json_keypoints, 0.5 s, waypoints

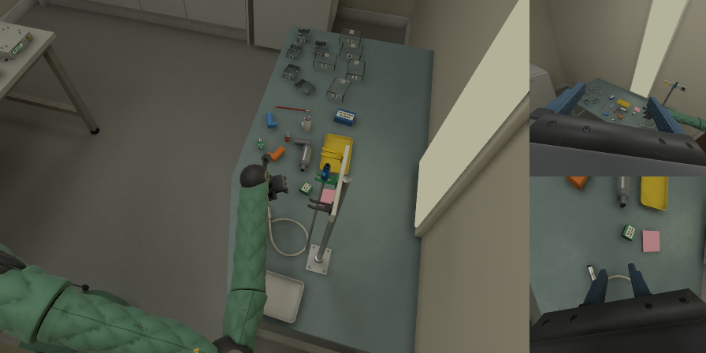R 713 -662 146, 42 -25 -87, 36 -84 41, 37. L 701 -5 814, 57 -81 -16, -82 -56 -10, 110. Camera 89 -863 1279, 49 20 -85, 38 -92 0
{"right": {"points": [662.6, -632.6, 250.8, 702.4, -638.5, 134.2, 723.1, -686.1, 157.6]}, "left": {"points": [632.6, 92.3, 833.8, 647.1, -40.9, 808.0, 754.2, 31.6, 820.9]}}

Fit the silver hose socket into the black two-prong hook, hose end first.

{"right": {"points": [711.7, -619.5, 215.3, 683.2, -611.7, 95.6, 709.6, -661.9, 99.5]}, "left": {"points": [632.8, 92.8, 833.4, 647.3, -40.5, 807.9, 754.4, 32.0, 820.8]}}
